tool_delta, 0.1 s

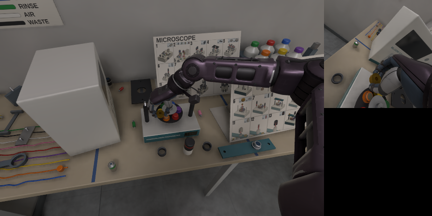R -7 412 346, 0 100 1, -100 0 -1, 21, tips 13 22 104, 20 55 105, 5 55 105, -8 35 47, -18 34 43. Base. Head -12 48. Camera 564, 0 74 67, 100 0 0

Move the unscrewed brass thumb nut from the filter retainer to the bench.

R537523529500500479485t501514496i499492498m500494498r500500501l500500500 B500500500
